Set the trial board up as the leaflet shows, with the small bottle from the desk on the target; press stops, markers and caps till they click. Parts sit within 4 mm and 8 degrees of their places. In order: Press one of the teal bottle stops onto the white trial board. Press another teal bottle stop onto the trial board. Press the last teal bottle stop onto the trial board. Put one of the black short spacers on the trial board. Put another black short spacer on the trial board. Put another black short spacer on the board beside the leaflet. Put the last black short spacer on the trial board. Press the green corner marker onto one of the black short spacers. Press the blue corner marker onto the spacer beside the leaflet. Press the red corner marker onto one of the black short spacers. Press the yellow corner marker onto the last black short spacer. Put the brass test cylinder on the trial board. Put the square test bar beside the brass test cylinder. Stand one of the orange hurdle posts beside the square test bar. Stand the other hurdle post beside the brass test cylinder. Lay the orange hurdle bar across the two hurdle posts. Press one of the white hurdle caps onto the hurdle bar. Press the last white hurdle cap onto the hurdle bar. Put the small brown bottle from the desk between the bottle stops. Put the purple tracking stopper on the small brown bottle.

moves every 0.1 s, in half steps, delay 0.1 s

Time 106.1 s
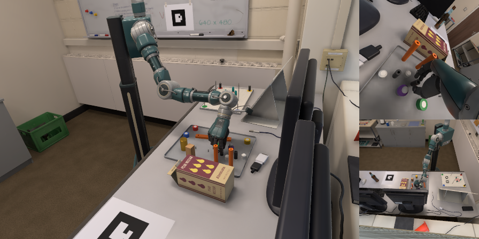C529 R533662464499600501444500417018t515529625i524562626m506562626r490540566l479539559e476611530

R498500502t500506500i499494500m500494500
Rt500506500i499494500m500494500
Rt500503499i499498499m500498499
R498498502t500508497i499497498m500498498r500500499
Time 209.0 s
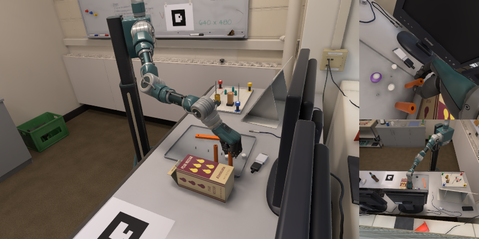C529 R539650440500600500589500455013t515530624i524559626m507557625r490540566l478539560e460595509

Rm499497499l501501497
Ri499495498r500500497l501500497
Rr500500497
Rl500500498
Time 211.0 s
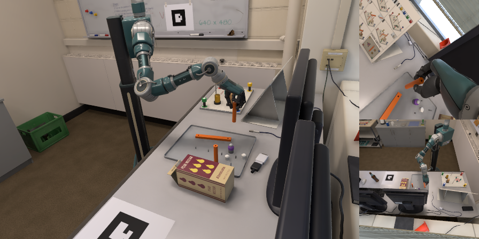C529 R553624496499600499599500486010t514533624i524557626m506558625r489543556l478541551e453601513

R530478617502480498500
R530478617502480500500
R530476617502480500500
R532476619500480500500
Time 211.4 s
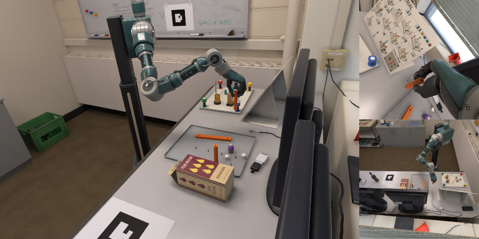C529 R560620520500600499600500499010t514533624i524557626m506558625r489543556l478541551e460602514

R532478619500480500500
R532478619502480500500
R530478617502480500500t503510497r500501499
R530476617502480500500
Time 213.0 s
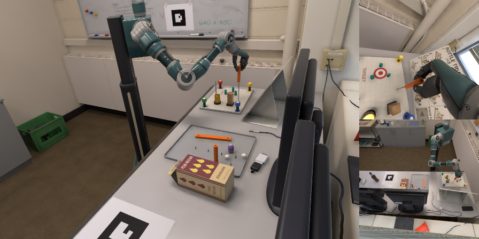C529 R580614594499600500591501542010t515532624i523557626m506558625r490543556l478541551e499605543

hold
R498500502502500498500
R498502502506500496500
R498504502
R498506502
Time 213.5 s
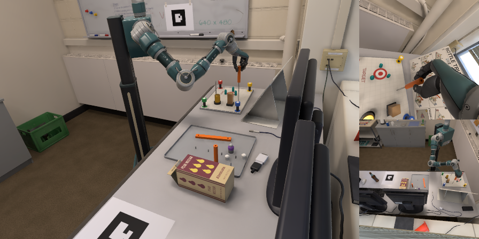C529 R580614594501600501591499542010t515532624i523557626m506558625r490543556l478541551e498606542

R498508502
R498508502
R498506502
hold
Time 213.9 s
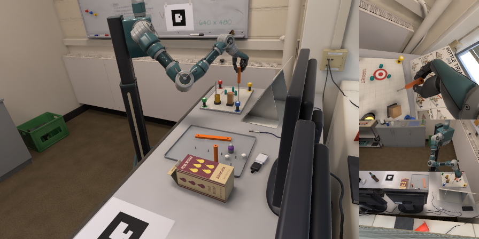C529 R580616594501600502591498542010t515532624i523557626m506558625r490543556l478541551e497606542

hold
hold
R498516502
R498534502
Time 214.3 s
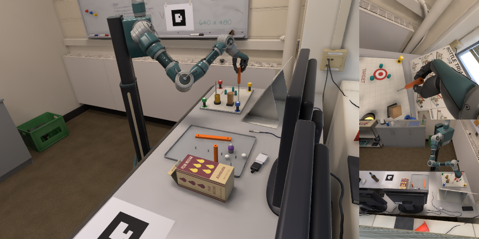C529 R580617594501600502591498542010t515532624i523557626m506558625r490543556l478541551e496607542

R496556502
R498566502
R498576502
R498578502
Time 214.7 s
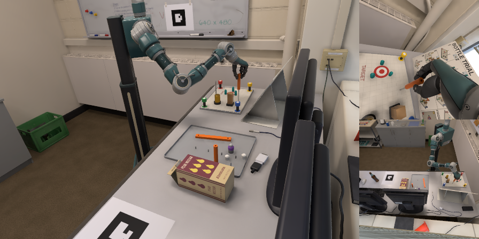C529 R580628594501600502591498542010t515532624i523557626m506558625r490543556l478541551e493610542

R498574502
R498566502
R498550502
R498534502
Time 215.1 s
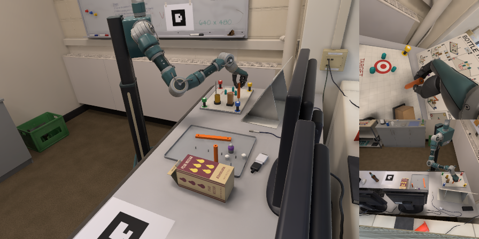C529 R580641594501600502591498542010t515532624i523557626m506558625r490543556l478541551e488614543

R498518502
R498510502
R498506502
hold
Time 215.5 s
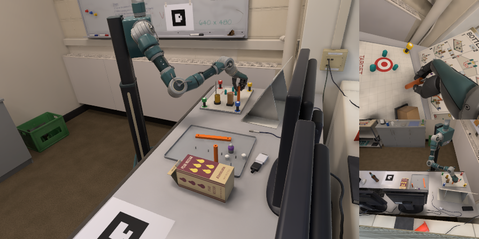C529 R580646594501600503591498542010t515532624i523557626m506558625r490543556l478541551e486615544

hold
R498500502t501504499i500497499m500499500
R498498502t500499500i500499500m500499500
Ri500501500m500501500
Rt500499500i499502500m500502500
R498498502t500498500i500503500m500503500
R498494500t500497500i500503500m500503500
R498474498t500492500i500511500m500509500r500498504l500500502e504498502
R498448492500502500500t501493500i500511500m500510500r500499503l500499503
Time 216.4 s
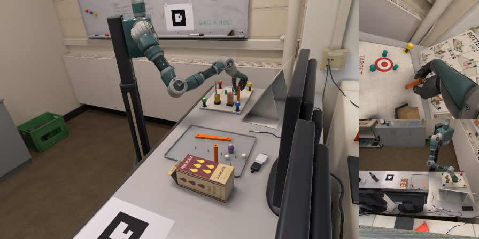C529 R580646594501600502591498542017t514528624i523560626m506561625r490543556l478541551e486615544

R497420478500504500500t501496500r500498507l501498506
R496408458500508500500m500504500r500500504
R491418430500512500500r500500504l500500503
R487440405500516502500r500500502l500500502
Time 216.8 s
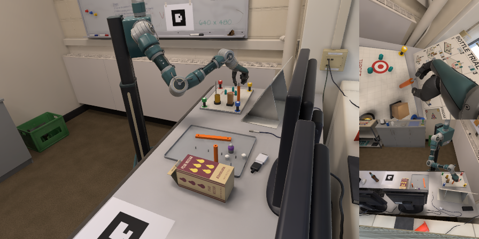C529 R580635591501600502591498541033t515522624i523571626m506570625r490541561l478540555e488612541

R484462389498518502500r500500502
R480474385498520502500
R478478383498520500500r500500501l501500501
R476478383500522500500r500499501l501500501
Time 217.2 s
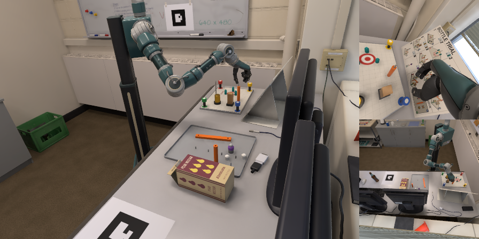C529 R577624569501600502596499528033t515522624i523571626m506571625r490541564l478539558e484607530

R472478385500522500500
R470480387498522500500r500499501
R466482387498520500500
R464486387498520502500
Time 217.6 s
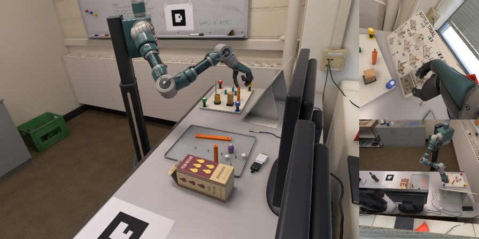C529 R573620545501600502599498514033t515523624i523571626m506571625r490540566l479539559e474603520

R460496386498520502500
R460504388498522502500e449490476
R456512388500522500500
R454516390500522500500
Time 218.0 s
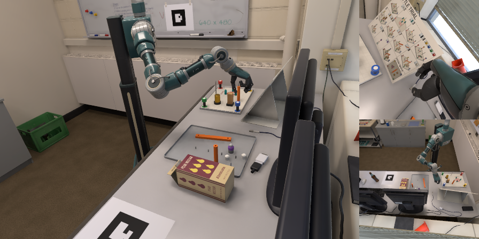C529 R566619522501600501600499499033t515523624i523571626m506571625r490540566l479539559e464598512

R450518392498520500500
R448516394498522502500
R444516394498522502500
R442516396498522500500
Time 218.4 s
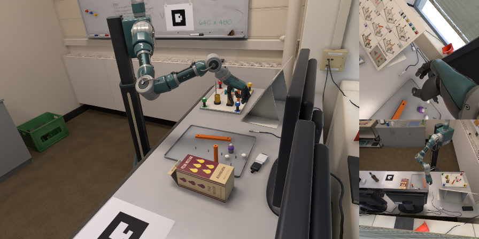C529 R556623500501600501599500485033t515523624i523571626m506571625r490540566l479539559e454598510

R440518398498520500500
R438518398498520500500
R436516400498520502500
R432516401498522502500
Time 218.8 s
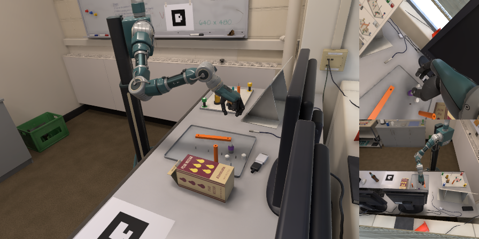C529 R545627478501600500596499470033t515523624i523571626m506571625r490540566l479539559e446598510

R429514403498522502500
R429518407500520500500
R437528418500518500500
R444540432498516502500
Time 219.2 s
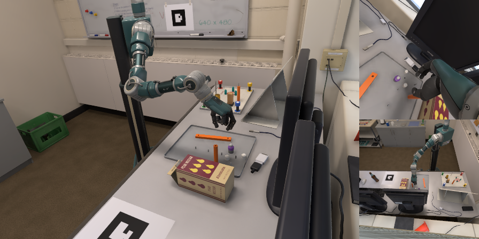C529 R532630458500600500590500457033t515523624i523571626m506571625r490540566l479539559e441598510

R464544457498510502500
R481540481
R494524498
hold
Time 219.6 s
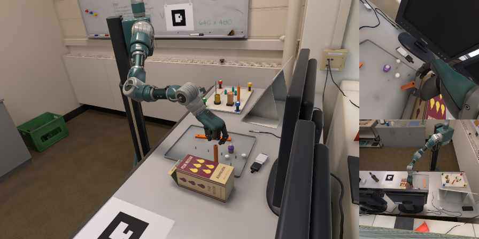C529 R524639448500600501587501450033t515522624i523571626m506571625r490540566l479539559e440599511

R500498502
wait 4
R500498502
hold
hold
R500498502
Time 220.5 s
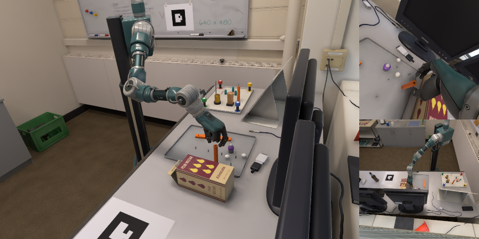C529 R524640448499600500587501450033t515522624i523571626m506571625r490540566l479539559e440599511

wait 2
R498522502500502500500t500505500i500494500m500496500
R498542504
R498550504t500505500i500494499m500495500
R498536502t500504500i500493499m500495500
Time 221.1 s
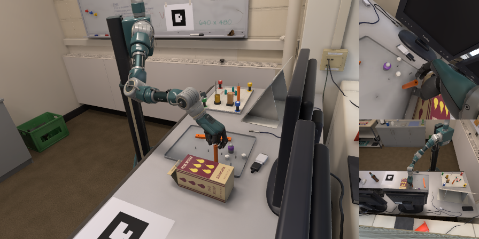C529 R524644448499600500586501450026t515526624i523567626m506568625r490540566l479539559e441600512

R498522502t500504500
R498510502t500504500m500495500
Rt500504500i500496500m500495500
Rt500504500
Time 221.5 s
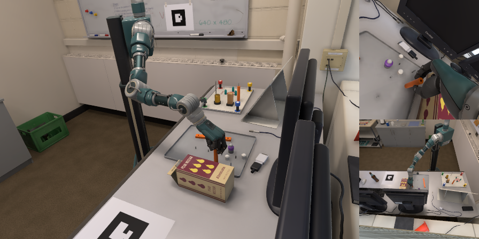C529 R524649448499600500586501450017t515530624i523560625m506563625r490540566l479539559e441602513

Rt500499500i500501500m500495500
Rt500499500m500495500
Rt500502500i500499500m501500500
Rt500508498i500497500m500500499
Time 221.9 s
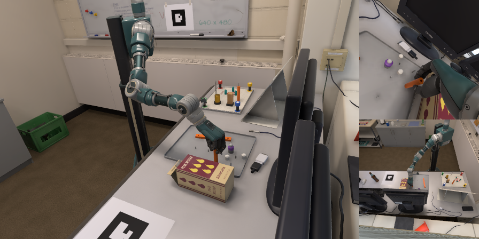C529 R524650448499600500586501450013t515530625i523560625m506558626r490540566l479539559e441602513

Rt500510497i500496499r500500497l500500498
R500498504t500507498m500498499
Rt501506498i499496498m500496498r500500497l500500497
Rt501507498i499495498r500500497
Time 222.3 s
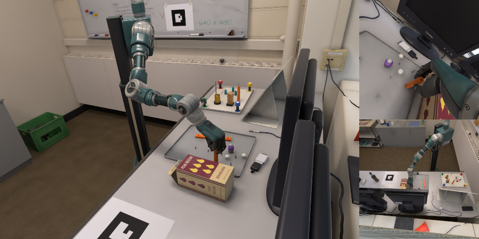C529 R524650448499600500586501450010t515534624i524560625m506559625r490540564l479539558e441602513

Rt502507498l501501498
Ri499495499r500500497l501501498
Rr500500497l501501498
R498484502l500500498
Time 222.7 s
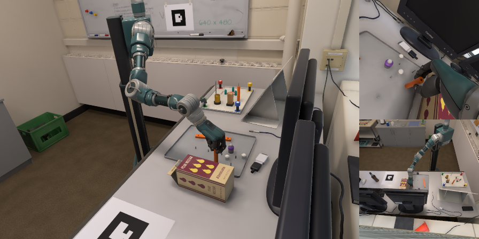C529 R524650448499600500586501450010t515533624i524559625m506558625r490540561l479540555e441602513

R498460502r500501497l500500498
R504434510498498500500t501508498l500500498
R509420524500494500500
R520426551500490500500
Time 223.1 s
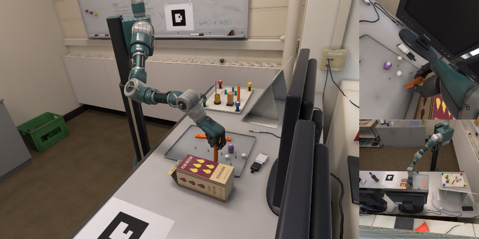C529 R524645448500600500586500450010t515533624i524559625m506558625r490541558l479540553e440601512

R531446579500484500500r500501499l500501499
R540466602500480500500t502509498i499494498
R542476610500476500500t502510498i499493498m500496499r500502499
R542480612502476500500t502510497m500496498
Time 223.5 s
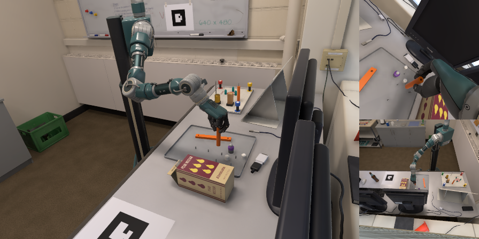C529 R530632462500600499591500459010t515534624i524559625m506558625r490542556l478541551e438600512

R540482614502476500500
R538480615502476500500
R534478615500476500500
R532478615500476500500
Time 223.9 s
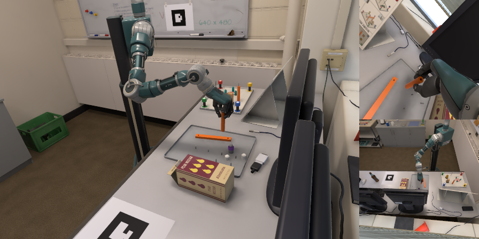C529 R538628484499600499597500474009t515534624i525559626m506557624r490543556l478541551e439602513

R530478615502476500500
R528480617502476500500
R524478617502474500500
R522478619500474500500
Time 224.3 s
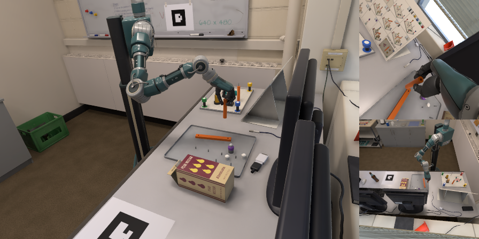C529 R543624504499600499599500488009t515534624i525559626m506557624r490543556l478541551e443602513

R520478619500476498500
R516480619502476498500t502510497i498492497m500497499
R514478619502476500500
R512478619502476500500
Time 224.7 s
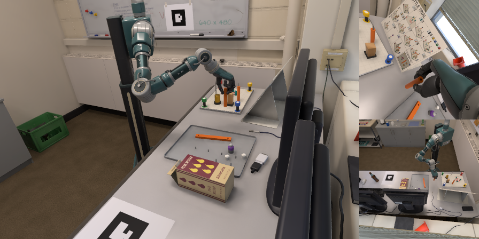C529 R548620530500600499600500508009t515534624i524559626m506557624r490543556l478541551e449602513

R510478618500476500500
R506480618502476500500
R504478620502476500500
R500480620502476500500
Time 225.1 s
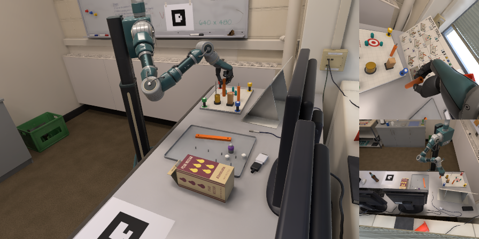C529 R550616554500600499597500524009t515534624i524559625m506558625r490543556l478541551e460602514

R498480620500476500500
R496480620500476500500
R494478620502476500500t503507499i498494498m500498500
R490478620502476500500
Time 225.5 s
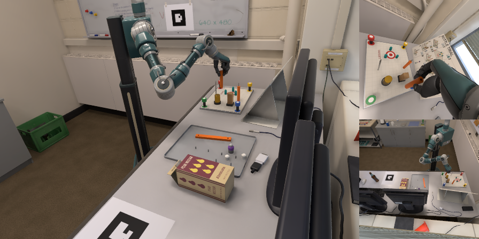C529 R550612577500600499592501540009t515534624i524559625m506558625r490543556l478541551e474604521

R488480620502476500500t503507498e566518566
R488490612500478498500
R486504598500482500500
R489520572500488500500
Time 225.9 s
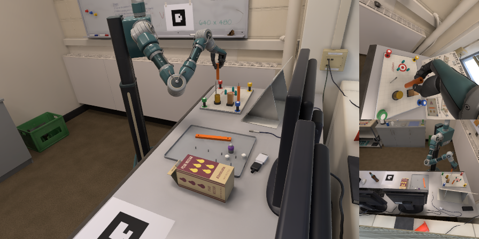C529 R548608600500600499584500554010t517533625i524559625m506557625r490543556l478541551e488608534

R492532542502492500500
R495530518
R496518506
hold
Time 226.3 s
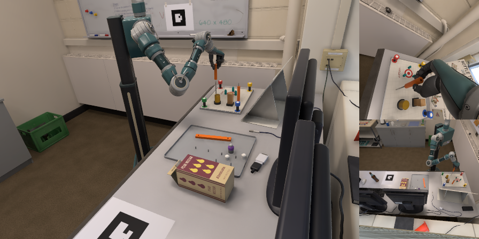C529 R547613610500600500580500560010t517533624i524559625m506557625r490543556l478541551e489610539

Rt501508498m500499499
hold
hold
R498500500
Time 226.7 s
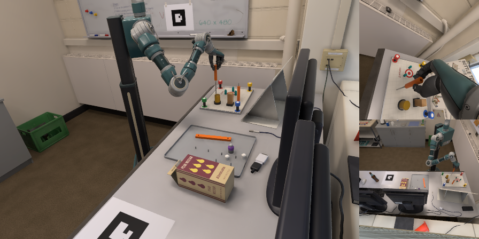C529 R547614611500600500580500560010t516533624i524559625m506557625r490543556l478541551e488611539

R498504498502500498500
hold
R498506500
R498506504
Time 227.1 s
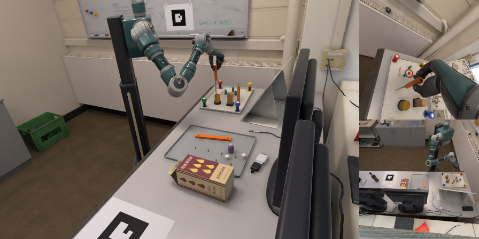C529 R547615610501600501580499560010t516533624i524559625m506557625r490543556l478541551e487611538

R498510504
R498506502
Rt501509498
Rt501510497i499493498
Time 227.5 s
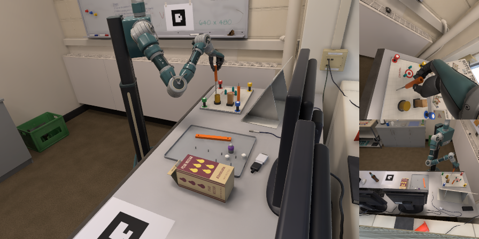C529 R547616610501600501580498560010t516533624i524559625m506557624r490543556l478541551e486611538

Rt501511497m500498500
hold
R498502502i498492497
R498496502
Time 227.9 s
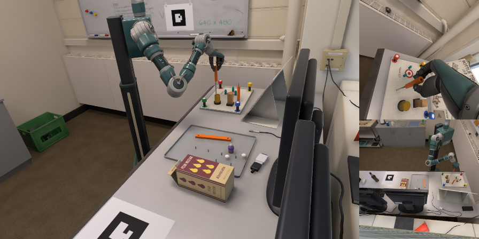C529 R547616610501600501580498560009t516534624i524559626m506557625r490543556l478541551e486611538

R500492502
Rt501508498i499493498
Rt501507498i499494498m500499499
hold
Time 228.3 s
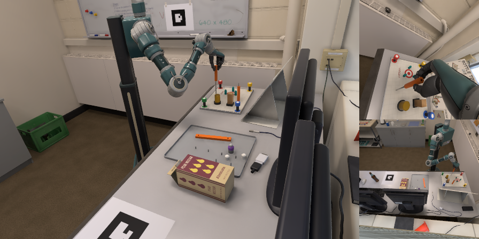C529 R547615610501600501580499560010t515534624i524559625m506558625r490543556l478541551e487611538

Rt502507498
Ri499495498
hold
R496500502
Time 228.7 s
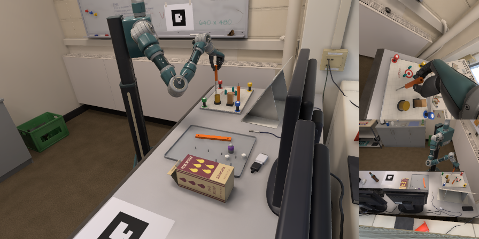C529 R547615610501600501580499560010t515533624i524559625m506558625r490543556l478541551e487611538

hold
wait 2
R496500502
hold
R496502502
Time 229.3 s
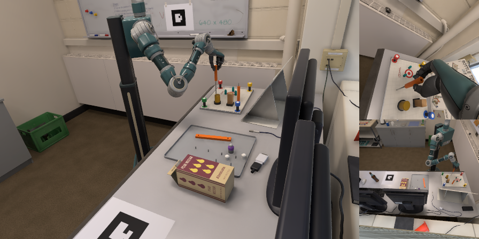C529 R547615610501600501580499560010t515533624i524559625m506558625r490543556l478541551e487611538

R496504502
R496508502
R498508502
hold
